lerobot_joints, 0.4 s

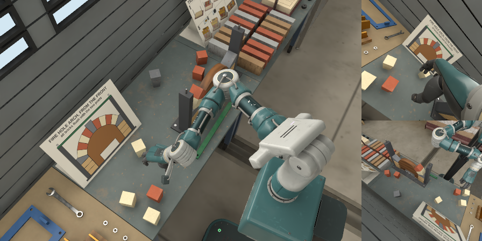R joints 73 39 -91 126 35 -88 87, 464 -34 242, 0 -2 -100, 100 2 0, 70, tips 16 4 125, 24 89 125, 6 89 126, -10 40 66, -21 39 60. Torso joints 882. Base. Camera 185 344 1369, 22 -46 -86, -90 -43 1
{"j1.pos": 72.9, "j2.pos": 38.9, "j3.pos": -90.7, "j4.pos": 126.4, "j5.pos": 35.0, "j6.pos": -88.0, "j7.pos": 87.3, "grip.pos": 73, "thumb_x.pos": 15.5, "thumb_y.pos": 3.8, "thumb_z.pos": 124.5, "index_x.pos": 24.1, "index_y.pos": 89.2, "index_z.pos": 125.4, "middle_x.pos": 6.2, "middle_y.pos": 89.4, "middle_z.pos": 125.6, "ring_x.pos": -9.7, "ring_y.pos": 40.1, "ring_z.pos": 66.2, "little_x.pos": -21.1, "little_y.pos": 38.7, "little_z.pos": 59.9, "t1.pos": 882.3, "forward.pos": 0.0, "left.pos": 0.0, "turn_left.pos": 0.0}

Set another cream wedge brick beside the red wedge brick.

{"j1.pos": 64.8, "j2.pos": 27.0, "j3.pos": -95.1, "j4.pos": 119.0, "j5.pos": 24.7, "j6.pos": -86.8, "j7.pos": 95.5, "grip.pos": 73, "thumb_x.pos": 15.6, "thumb_y.pos": 3.3, "thumb_z.pos": 124.5, "index_x.pos": 24.1, "index_y.pos": 89.7, "index_z.pos": 125.3, "middle_x.pos": 6.2, "middle_y.pos": 89.2, "middle_z.pos": 125.6, "ring_x.pos": -9.8, "ring_y.pos": 40.1, "ring_z.pos": 66.2, "little_x.pos": -21.3, "little_y.pos": 39.1, "little_z.pos": 59.5, "t1.pos": 883.1, "forward.pos": 0.0, "left.pos": 0.1, "turn_left.pos": 0.0}
